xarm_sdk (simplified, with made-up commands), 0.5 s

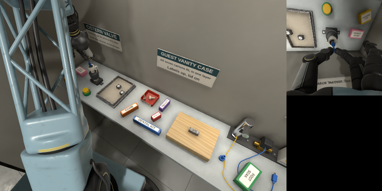R 622 466 204, 15 8 -99, 16 98 11, 0, tips 0 -13 175, 30 95 176, 0 10 178, -30 95 176. Camera 102 -169 745, 55 29 -78, 41 -91 -5
arm.set_servo_cartesian([621.5, 465.7, 203.7, 173.8, 7.7, 169.8])
arm.set_gripper_position(0)
arm.move_thumb(0.0, -13.3, 175.4)
arm.move_index(30.3, 95.1, 176.0)
arm.move_middle(0.0, 9.9, 177.6)
arm.move_ring(-30.3, 94.8, 176.4)

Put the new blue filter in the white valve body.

arm.set_servo_cartesian([621.6, 465.9, 183.7, 173.8, 7.7, 169.8])
arm.move_thumb(0.0, -6.2, 172.2)
arm.move_index(30.3, 95.2, 176.0)
arm.move_middle(0.0, -1.8, 172.9)
arm.move_ring(-30.3, 94.7, 176.5)
